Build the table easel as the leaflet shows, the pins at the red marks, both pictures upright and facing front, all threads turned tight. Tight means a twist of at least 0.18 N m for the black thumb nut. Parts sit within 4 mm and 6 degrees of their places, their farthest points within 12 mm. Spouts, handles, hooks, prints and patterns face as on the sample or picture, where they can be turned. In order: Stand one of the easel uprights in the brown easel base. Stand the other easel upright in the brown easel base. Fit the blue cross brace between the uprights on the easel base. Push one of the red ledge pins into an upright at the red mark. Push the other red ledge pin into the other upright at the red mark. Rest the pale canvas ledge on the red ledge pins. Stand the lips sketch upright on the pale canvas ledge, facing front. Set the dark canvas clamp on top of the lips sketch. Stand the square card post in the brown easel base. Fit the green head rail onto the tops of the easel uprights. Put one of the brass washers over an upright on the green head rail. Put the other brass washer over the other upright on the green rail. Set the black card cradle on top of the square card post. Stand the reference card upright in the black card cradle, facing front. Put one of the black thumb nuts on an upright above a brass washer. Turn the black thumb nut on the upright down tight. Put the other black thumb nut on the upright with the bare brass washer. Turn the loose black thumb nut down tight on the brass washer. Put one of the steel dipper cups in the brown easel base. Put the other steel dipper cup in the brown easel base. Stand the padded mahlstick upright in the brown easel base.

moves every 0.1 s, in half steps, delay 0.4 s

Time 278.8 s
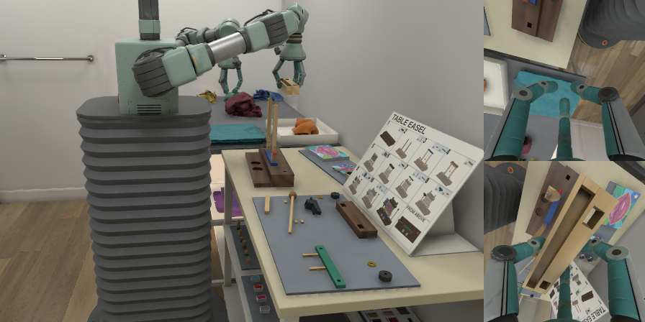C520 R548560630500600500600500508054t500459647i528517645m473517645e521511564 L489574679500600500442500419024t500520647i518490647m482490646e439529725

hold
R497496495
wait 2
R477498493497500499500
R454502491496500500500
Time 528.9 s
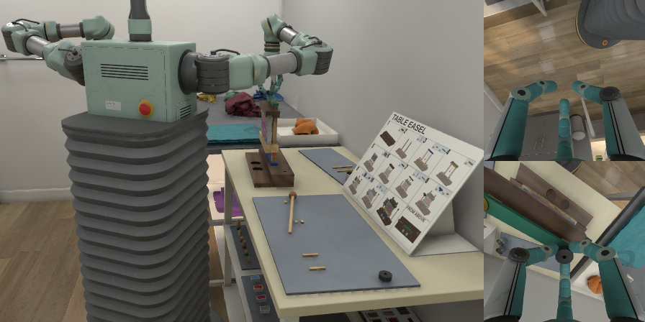C520 R530569644500600500486500599023t500481645i518507645m483511645e561531585 L371574650500600500544500410029t500522647i519489647m480489647e306522624

Rt500498500i503500500m498501500
Rt500496500i503501500m497501500
Rm497501500
Rt500499500
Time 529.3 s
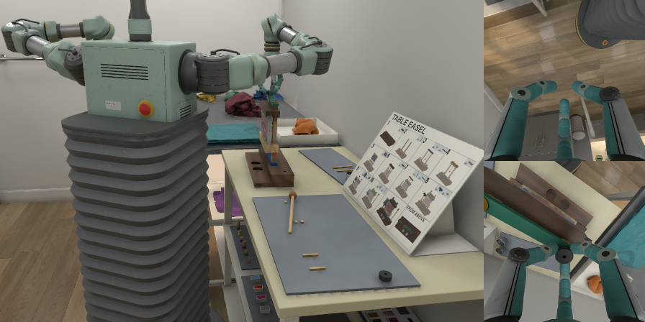C520 R530569644500600500486500599024t500480645i518509646m483512646e561531585 L371574650500600500544500410029t500522647i519489647m480489647e306522624

Rt500498500i502502500m497501500
Rt500497500i502503500m497501500
Rt500497501i501504501
R501496497502478499500t500498501m498500501
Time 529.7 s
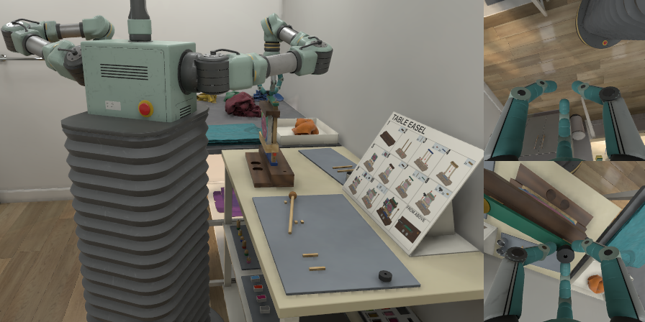C520 R530569644500600500487500599031t500476645i522509646m480513646e561531585 L371574650500600500544500410029t500522647i519489647m480489647e306522624

R501496497502438499500
R501496497500400500500
R501498497500376500500t500499500
R501498497500370500500
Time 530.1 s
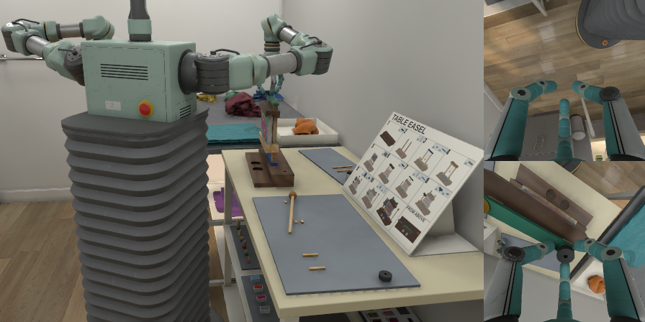C520 R530569644500600500487500599038t500473646i524513646m477514646e561531585 L371574650500600500544500410029t500522647i519489647m480489647e306522624

R501498497500368500500
R501496497500366500500
R501496497500366500500
R501498497500366500500
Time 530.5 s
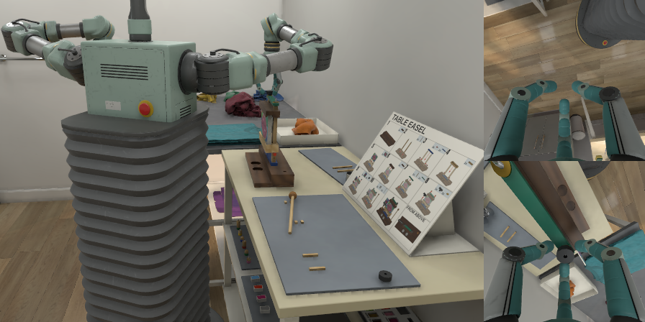C520 R530569644500600500439500579039t500472646i524514647m476514647e561529584 L371574650500600500544500410029t500522647i519489647m480489647e306522624

R501498497500368500500
R501498497500368500500
R501496497500368500500
R501496497500388500500
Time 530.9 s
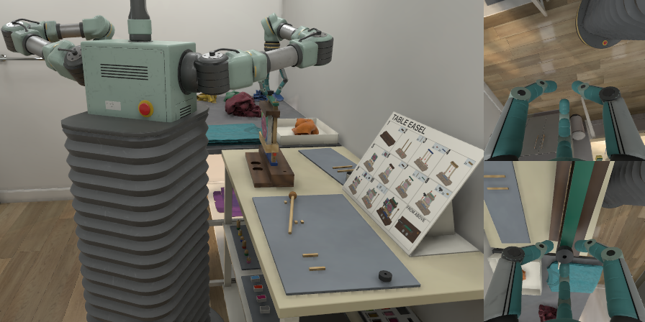C520 R530569644500600500401500516040t500472646i524514647m476514647e561524583 L371574650500600500544500410029t500522647i519489647m480489647e306522624

R501496497500428500500
hold
hold
hold
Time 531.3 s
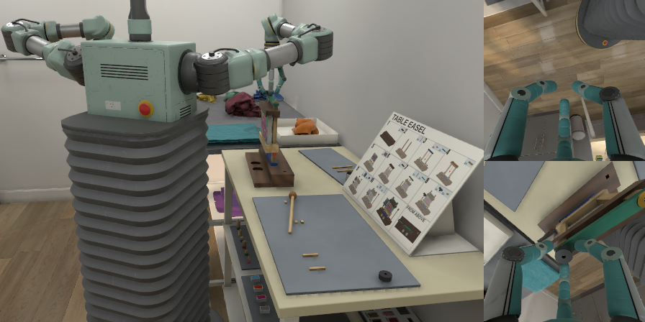C520 R530569644500600500416500446040t500472646i524514647m476514647e561521582 L371574650500600500544500410029t500522647i519489647m480489647e306522624

hold
hold
hold
R499500498
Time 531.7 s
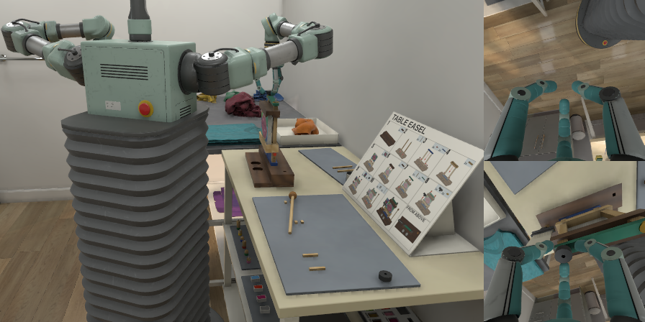C520 R530569644500600500430500428040t500472646i524514647m476514647e561519581 L371574650500600500544500410029t500522647i519489647m480489647e306522624

hold
hold
R501498497
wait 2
Rt500508501i492496500m508495500
Rt500511501i489494500m511494500
Rt500509500i493496500m508496500
Rt500505497i493496496m507496496
Rt500511493i486492491m515491490
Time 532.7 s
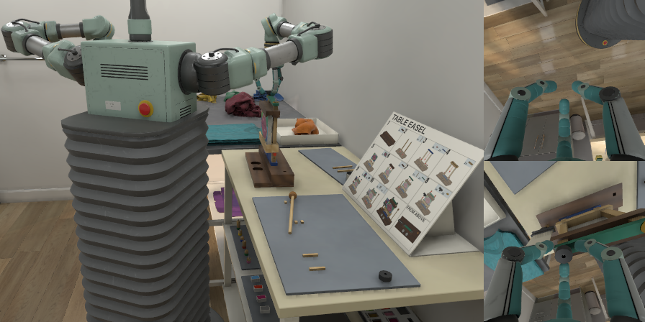C520 R530569645500600500430500428040t500472646i524514647m476514647e561519582 L371574650500600500544500410029t500522647i519489647m480489647e306522624

Rt500513493i484490490m518489489
R501496497500520500500i485491491
R500496496500554500500m516491491
R500496496500590500500
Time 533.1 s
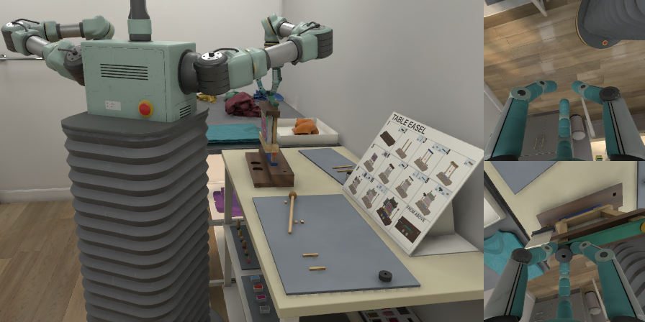C520 R530569645500600500430500428025t500479647i517510647m482511648e561519582 L371574650500600500544500410029t500522647i519489647m480489647e306522624

R500496496500610500500i485493492m515489491
R501496497501598502500t500514493i480494490m515486490
R500496496500564500500t500516492i476495488m514483489
Rt500518491i474497487m515479487
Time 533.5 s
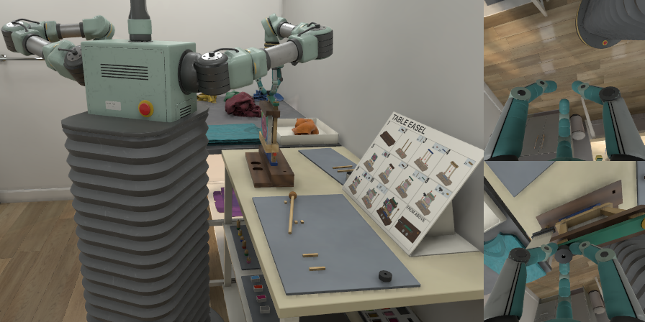C520 R530569645500600500424500435023t500480646i516508646m483511646e561520582 L371574650500600500544500410029t500522647i519489647m480489647e306522624

Ri474499487m514477487
R499496498i475501488m513475487
Ri474502488m513474487
hold
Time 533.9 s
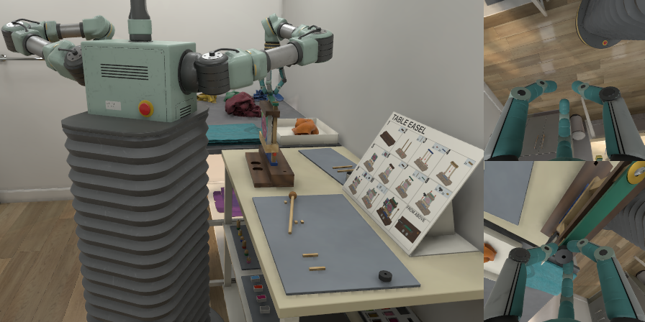C520 R530569644500600500402500483022t500480646i518503645m488515645e561522582 L371574650500600500544500410029t500522647i519489647m480489647e306522624

Ri474503488m513472486
hold
R499494498t501518491i474504488m513472485
hold
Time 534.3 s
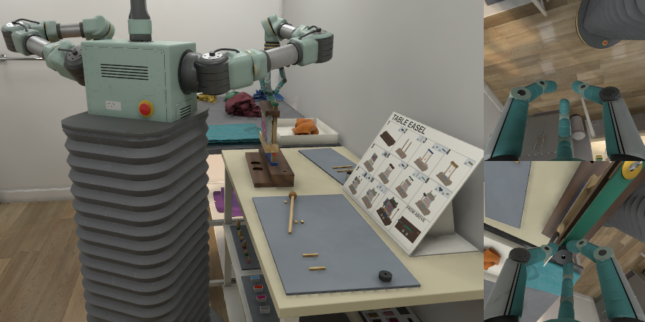C520 R530569644500600500401500486021t500480646i517502645m488515645e561522582 L371574650500600500544500410029t500522647i519489647m480489647e306522624

Rt501518491i474505488m513471485
hold
hold
hold
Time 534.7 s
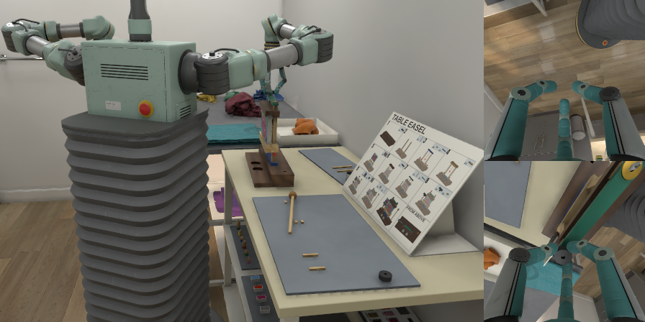C520 R530569644500600500401500486021t500480646i516503645m486514646e561522582 L371574650500600500544500410029t500522647i519489647m480489647e306522624

R499496498500538500500t501520489i473502486m519470481
R499496498500572500500t501521488m519469480
R499496498500602500500t501521489
R499496498500604500500t501521489i473502486e499528510
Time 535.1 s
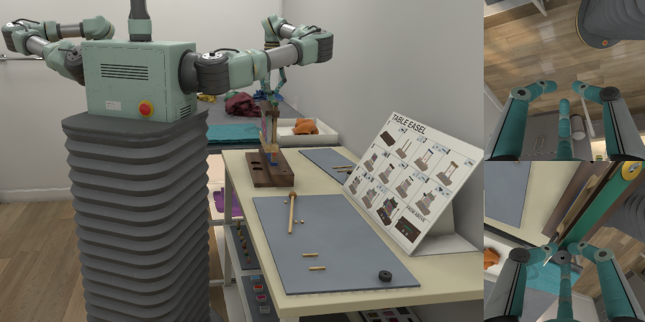C520 R530569644500600500401500485021t500480646i514506645m483512646e561522582 L371574650500600500544500410029t500522647i519489647m480489647e306522624

R499496498502578499500
R501496497t501522488i476498487
R502496496500518500500t501523488i481493489m519469479
Ri497488497m515471481
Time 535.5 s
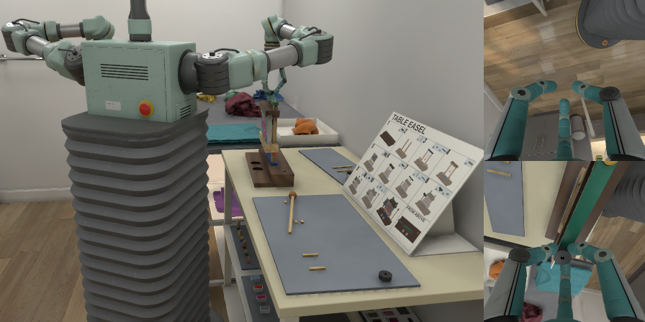C520 R530569644500600500401500514021t500480646i514506645m483512646e561524583 L371574650500600500544500410029t500522647i519489647m480489647e306522624

R501496494i503487499
hold
R501496494500526500500t500526486i502486498
R501496494500572500500i502485498m515473482
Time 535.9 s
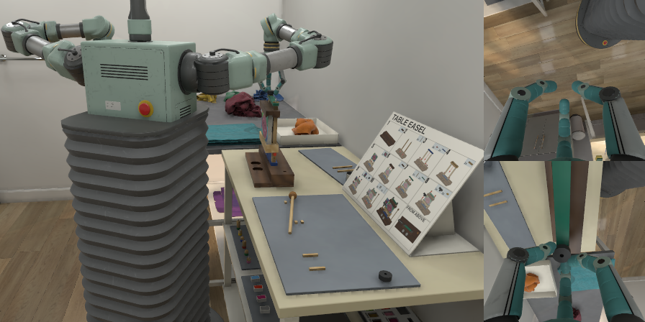C520 R529569645500600500411500545021t500477647i497516639m487510645e561526583 L371574650500600500544500410029t500522647i519489647m480489647e306522624

R501496494501590502500i503484499
R502498492501572502500i500482496m516478484
R501500490t500528484i494480493m515483487
Rt500528484i490477490m515493491
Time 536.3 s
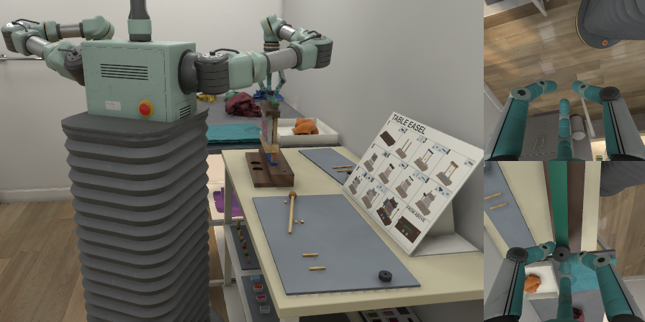C520 R530569645501600500414500551019t500476647i501514641m488509645e561526584 L371574650500600500544500410029t500522647i519489647m480489647e306522624

Ri487472487m513503496
Rt500524486i486468484m508510501
R496502493497506499500t500523487i486466483m508512502
R496502493497534499500i487465482m508514502
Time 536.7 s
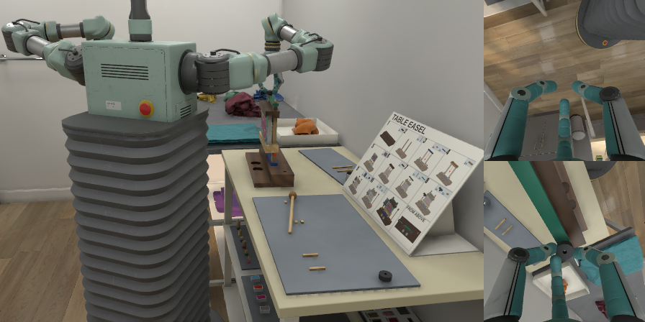C520 R530568645500600501438499579021t500480645i511517645m489489637e561528584 L371574650500600500544500410029t500522647i519489647m480489647e306522624

R496502493497568499500t500523486i486464482m509516502
R495504492498594501500i485464481m509517502
R495504492498600501500m509518502
R495506492498576501500
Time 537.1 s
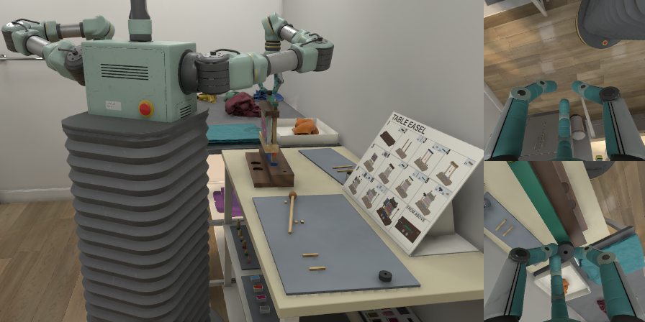C520 R530568645500600501440499580020t500481645i512517645m490489637e561529584 L371574650500600500544500410029t500522647i519489647m480489647e306522624

Ri478467479m510514500
R494506494
R495506496i472470478m508508499
hold
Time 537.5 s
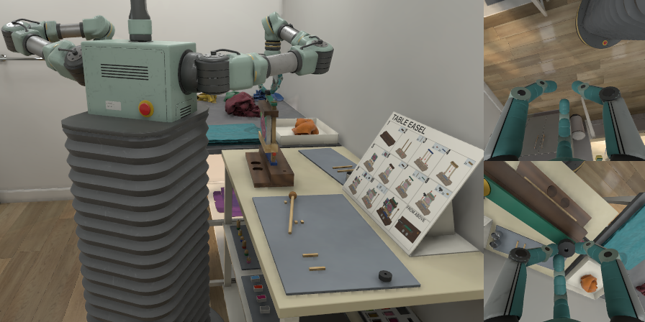C520 R530568645500600502484498599019t500482645i521513647m491497640e561531584 L371574650500600500544500410029t500522647i519489647m480489647e306522624

hold
hold
R497502495497498499500t500511495i483486492m503502500
R497496495500500500500t500501500i499500500m499497499
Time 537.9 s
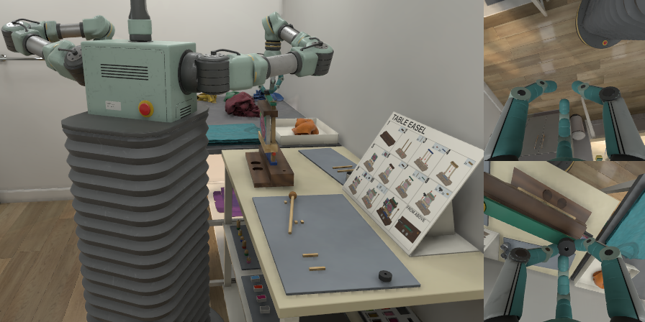C520 R530568645500600502497498600018t500483644i524511647m493502641e561532585 L371574650500600500544500410029t500522647i519489647m480489647e306522624

R500496496t500499500i501501500m498498499
Rt500498499i502501500m497498499
Rt500497499i503501500m496499500
Rt500492500i506503499m487504501
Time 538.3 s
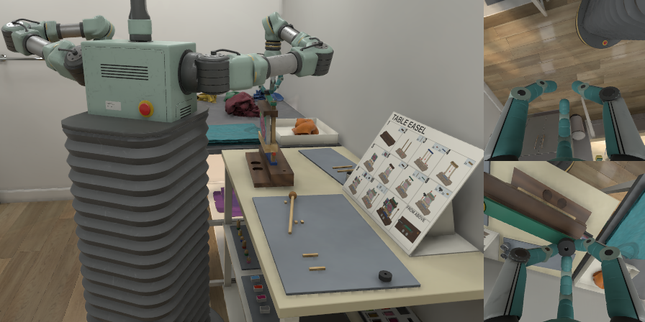C520 R530568645499600502497498600020t500482644i524511647m494507642e561532585 L371574650500600500544500410029t500522647i519489647m480489647e306522624

Rt500483501i508506499m478510502
Ri505505499m477513502
Rt500493501i502503500m487508502
R501498497m497503501
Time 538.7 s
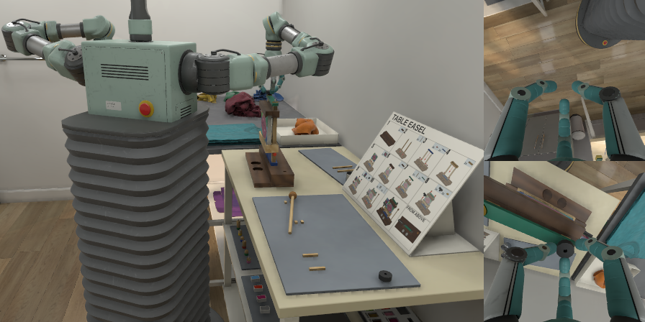C520 R531568645499600502497498600029t500477645i527513647m487507643e561532584 L371574650500600500544500410029t500522647i519489647m480489647e306522624

R501498497t500501501
Rm502500501
R501500497
hold
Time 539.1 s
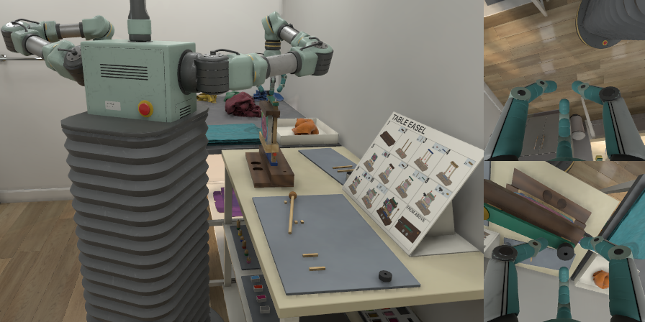C520 R530568645500600502497498600059t500463646i533518646m466518646e561532584 L371574650500600500544500410029t500522647i519489647m480489647e306522624

hold
hold
R500480496
R500462493500496500500
R501438476504486502500
